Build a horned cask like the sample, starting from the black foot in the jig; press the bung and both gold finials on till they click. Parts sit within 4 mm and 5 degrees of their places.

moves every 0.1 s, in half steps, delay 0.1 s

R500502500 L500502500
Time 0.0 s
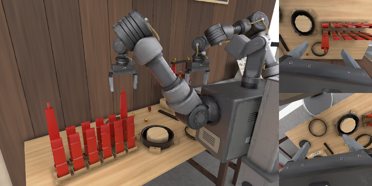C520 R579576474500600500406500465110e646499483 L482576456500600500406500465110e496505394

R500500500 L500498500
R500492500e500490500 L500492500e500490500
R502482499e500480500 L500482500e500480500
R502470499e501468502 L502472499e498468501
R502462499e501460502 L502462499e498460501
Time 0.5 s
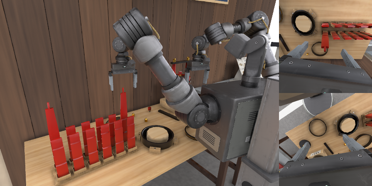C520 R579574474500600500406500465110e646497483 L481574457500600500406500465110e497503394

R500454500e499452498 L502452499e502452499
R500446500e503450495 L500444500e506448500
R500446500e502450493 L500446500e507450502
R500452500e501454497 L500452500e503454501
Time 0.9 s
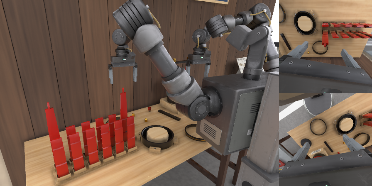C520 R579565474500600500406500465110e646489483 L482565456500600500406500465110e497494394

R500458500e500456500 L500458500e500456500
R500456500e500454500 L500458500e500454500
R500454500e500454500 L500456500e500454500
R502456499e500454500 L502456499e500454500
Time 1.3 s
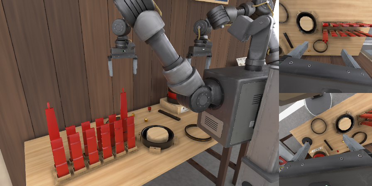C520 R579555474500600500406500465110e646480482 L481555456500600500406500465110e498485394

R502456499e500454500 L502454499e500454500
R500458500e500454500 L500456500e498454501
R500456500e500454500 L500456500e500454500
R500458500e500456500 L500458500e500456500
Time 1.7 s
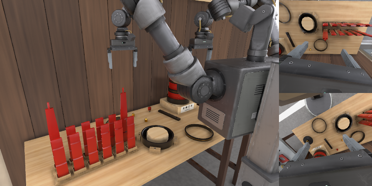C520 R579546474500600500406500465110e647470482 L482546456500600500406500465110e498476394

R500458500e500456500 L500460500e500456500
R500458500e500456500 L500456500e500456500
R500458500e501456502 L500458500e498456501
R500458500e501456502 L502458499e498456501
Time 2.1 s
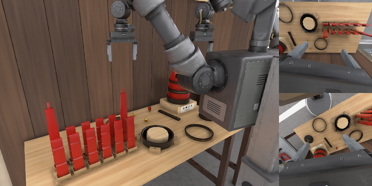C520 R579538474500600500406500465110e646462482 L481538456500600500406500465110e498467394

R500458500e500454500 L500458500e498454501
R502456499e500454500 L500456500e500454500
R502456499e500454500 L500456500e500454500
R502458499e501456502 L502458499e500456500
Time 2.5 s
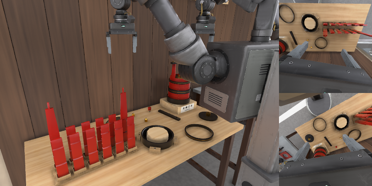C520 R579529474500600500406500465110e646453482 L481529456500600500406500465110e497459394

R500458500e500456500 L502458499e500456500
R500458500e500456500 L500456500e500456500
R500458500e500456500 L500458500e500456500
R500464500e499458504 L500464500e496458499
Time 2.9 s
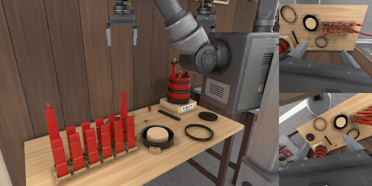C520 R579520474500600500406500465110e646444482 L482520456500600500406500465110e497450394

R500472500e497462509 L500474500e491464499
R500484500e498474507 L501484502e494476500
R500494500 L501494502e498490501
hold
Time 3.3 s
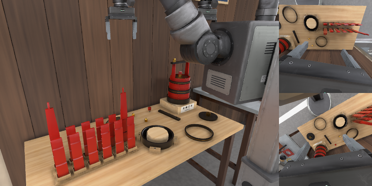C520 R579514474500600500406500465110e646437483 L482514456500600500406500465110e496443394

hold
hold
hold
hold
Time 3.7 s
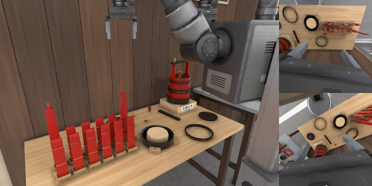C520 R579514474500600500406500465110e646437483 L481514457500600500406500465110e496443394

B500500497
B500500489
B500500477
R503502503 B500500464
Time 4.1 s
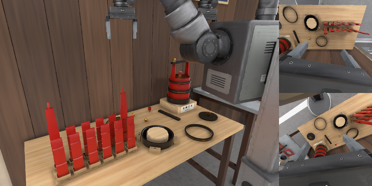C520 R580514474500600500406500466110e647437483 L482514458500600500406500466110e496443395

B500500454
L506500505 B500500444
B500500436
R502500499 B500500429
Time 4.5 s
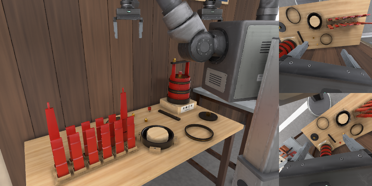C520 R589514479500600500402500478110e656437479 L490514475500600500402500478110e496443411

B500500425
B500500422
L503500501 B500500419
R502502499 B500500418
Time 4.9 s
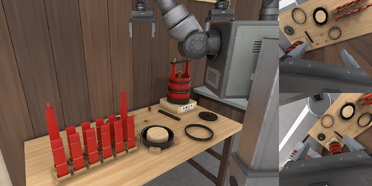C520 R606514484500600500400500500110e671437469 L508514502500600500400500500110e500443438

B500500420
B500500425
B500500431
L497502497 B500500437
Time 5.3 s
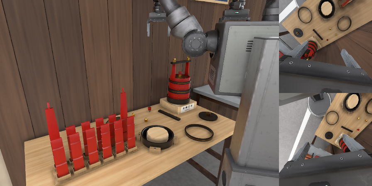C520 R624514485500600500403500523110e685437455 L534514526500600500403500523110e511443465

B500500445
B500500455
L497502499 B500500465
B500500477
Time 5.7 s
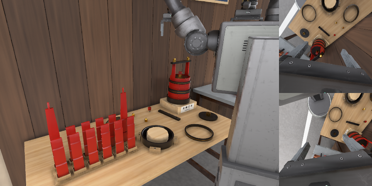C520 R637514483500600500408500539110e692437444 L555514538500600500408500539110e522443482

B500500488
R496502499 L495500497 B494500497
B482500501
B466500501
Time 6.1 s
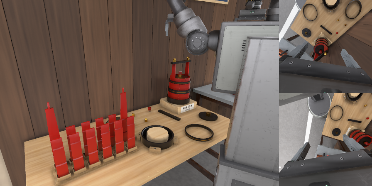C520 R641514482500600500410500543110e693437440 L560514540500600500410500543110e525443486

B453500500
B445500500
B443500500
B448500500
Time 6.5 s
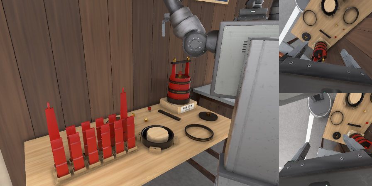C520 R632514466500600500410500543110e686437424 L552514524500600500410500543110e517443469

B458500500
B474500500
B489500501
B498500505
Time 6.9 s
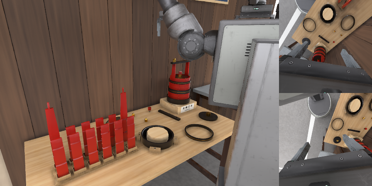C520 R624513448500600501410500543110e678437408 L543513506500600501410500543110e509443453

B501500514
B501500525
B500500535
R491498492 L491500492 B500500543
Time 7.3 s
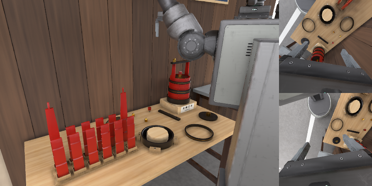C520 R623514451500600500408500540110e676437410 L540514506500600500408500539110e506443449

B500500551
B500500559
L501504502 B500500566
B500500571
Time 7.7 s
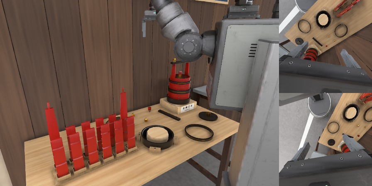C520 R610514451500600500403500526110e670437420 L520514494500600500403500526110e496443434

B500500575
R497502497 B500500579
L499500496 B500500583
B500500583
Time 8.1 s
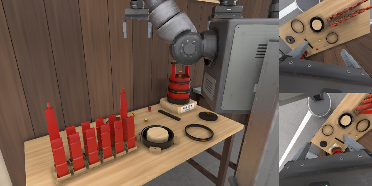C520 R593514451500600500400500504110e658437434 L496514472500600500400500504110e485443409

B500500584
B500500582
B500500580
B500500577
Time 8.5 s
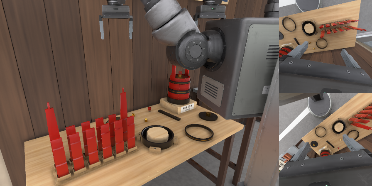C520 R574514446500600500402500480110e641437445 L475514443500600500402500480110e480443379

B500500573
B500500567
B500500560
B500500552
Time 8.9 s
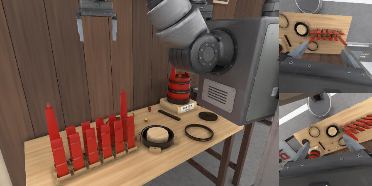C520 R559514438500600500409500459110e625437451 L462514413500600500409500459110e482443352

L503502503 B500500544
B500500536
L501502504 B500500526
B500500516
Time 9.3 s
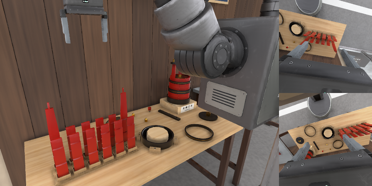C520 R550514431500600500415500447110e614437453 L458514394500600500415500447110e485443336

R503502503 L501500504 B500500507
hold
hold
hold
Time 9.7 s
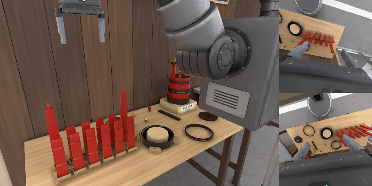C520 R549514429500600500417500445110e612437454 L458514390500600500417500444110e487443332

hold
hold
L499502498
L499504496
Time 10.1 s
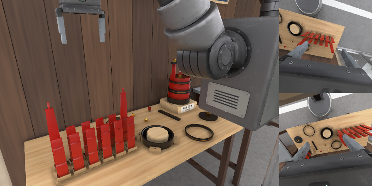C520 R549514430500600500417500445110e612437454 L458514390500600500417500444110e487443332

L494506487502498499500
L486510477506496500500
L481514466508494499500
L476522457510494497500e489526447
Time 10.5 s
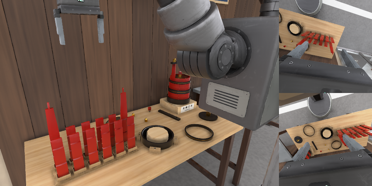C520 R549514430500600500417500445110e612437454 L457514388500600501417501444110e486444329

L474530452511494496500e488532441
L475540449511494496500e484544430
L479550448513494496500e478556425
L480562450515496493500e475568422
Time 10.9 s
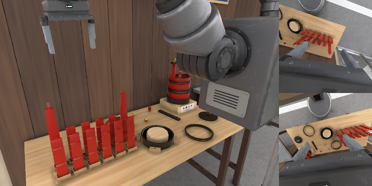C520 R549514430500600500417500445110e612437454 L452520379502600509420507441110e483451318

L483574453517498493500e473582422
L490586463518500490500e471594427
L499596477517502488500
L510604493519508488500
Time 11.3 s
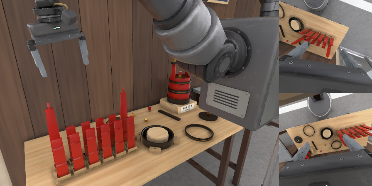C520 R549514430500600500417500445110e612437454 L449533370507598520422518440110e478466302

L520608510519512488500e460620460
L531610526519518486500e457624476
L542606541517522486500e455620496
L554602556517528486500e452618515
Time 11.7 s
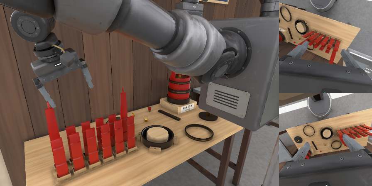C520 R549514429500600500417500445110e612437454 L452554371517593532420532450110e471489294

L562592570517534488500e451614532
L572582582516538491500e449604552
L581572590515542493500
Re499500498 L586560592514546498500e450578587
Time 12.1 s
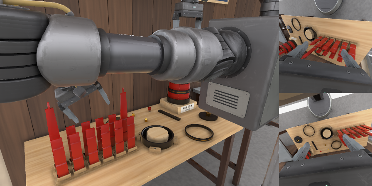C520 R549514429500600500417500445110e612437454 L463572384533587537415544473110e461512299

L589550589513550502500e451562597
L589538587511552507500e454540613
L586530578509554510500e462524617
L578522568507554515500e467500622
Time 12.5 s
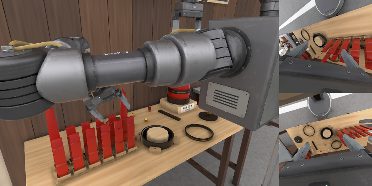C520 R549514430500600500417500445110e612437454 L480582402544584532411544506110e451524318

L570518555506554519500e474486622
L558514544505552523500e481468617
L548510533503550524500e491458610
L535506525502546527500e497446602
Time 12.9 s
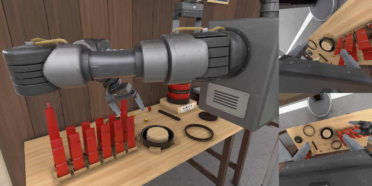C520 R549514430500600500417500445110e612437453 L494586414543588519414533540110e446523342

L521506519501542529500e502440594
L511504513499540530500e509434587
L501500508499536530500e517432579
L492498502498532528500e521434567
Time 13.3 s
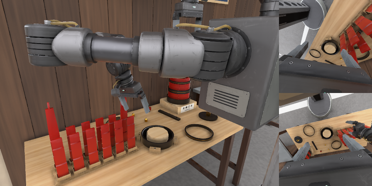C520 R549514430500600500417500445110e612437454 L499587418529595508425517564110e446511361

L485496500498528528500e519438555
L481494500497524524500e523438547
L479492498497520522500e523448541
L480492498496516520500e519454532
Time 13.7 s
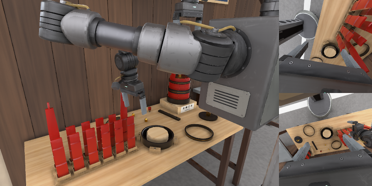C520 R549514430500600500417500445110e612437454 L496586418513599503438506578110e450499372

L484494497497512516500e516466524
L487496500499508511500e513472515
L491498499500506506500
L496500499499502504500
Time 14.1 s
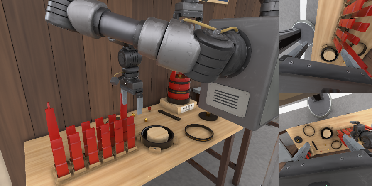C520 R549514430500600500417500445110e612437454 L493584418502600500445501583110e453492377

hold
hold
hold
hold
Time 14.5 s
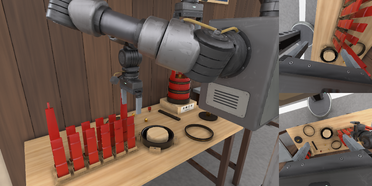C520 R549514430500600500417500445110e612437454 L492584418500600500445500584110e454490378

hold
L501504497
hold
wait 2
R511518515500512500460 L499502523500500500460
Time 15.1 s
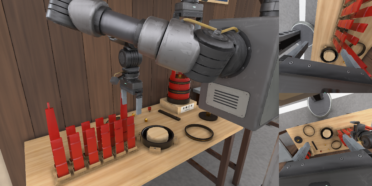C520 R549514430500600500417500445110e612437454 L493585417500600500445500584110e454491378

R524536530500526500460 L495500552500500500460
R540560554500542500460 L492500587500500500460
R552576570500552500460 L490504608500502500460
R559588580500560500461 L490518614500500500460e532508576
